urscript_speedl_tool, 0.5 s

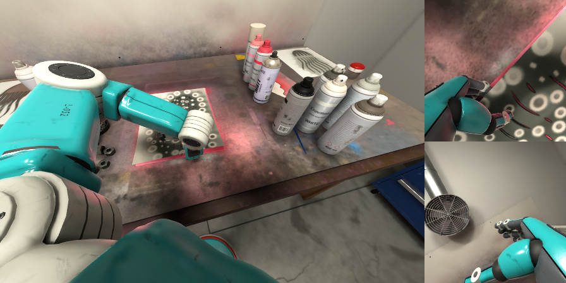R 65 -44 201, -76 -4 64, 63 -25 73, 63, tips 10 -8 81, 14 69 82, 3 70 83, -8 70 80, -19 69 68. L -80 354 255, -33 55 77, -12 -83 54, 15, tips 10 -18 82, 13 -44 83, 3 -44 83, -8 -43 81, -19 -44 72. Head 31 52. Camera 381, 0 79 61, 100 0 0

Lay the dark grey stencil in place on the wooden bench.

speedl(in_tool([0.000, 0.000, 0.000, 0.00, 0.00, 0.00]), a=5) # right
rq_move(0) # right
set_thumb([0.000, 0.000, 0.000]) # right
set_index([0.000, 0.000, 0.000]) # right
set_middle([0.000, 0.000, 0.000]) # right
set_ring([0.000, 0.000, 0.000]) # right
set_little([0.000, 0.000, 0.000]) # right
speedl(in_tool([0.003, -0.013, -0.022, 0.00, 0.00, 0.00]), a=5) # left
rq_move(197) # left
set_thumb([0.000, 0.000, 0.000]) # left
set_index([0.000, 0.000, 0.000]) # left
set_middle([0.000, 0.002, 0.000]) # left
set_ring([0.000, 0.000, 0.000]) # left
set_little([0.000, 0.000, 0.000]) # left
set_head([0.00, 0.00])
